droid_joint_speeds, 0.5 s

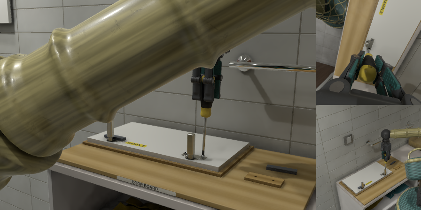R joints 151 57 41 112 -61 -86 -47, 630 -360 204, 1 0 -100, 100 -4 1, 31. Torso joints 466. Camera -139 -635 344, 87 46 -21, 47 -88 0

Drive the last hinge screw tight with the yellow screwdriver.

[0.17, -0.14, -0.26, 0.02, 0.13, 0.16, 1.93, 0.81, 0.001]
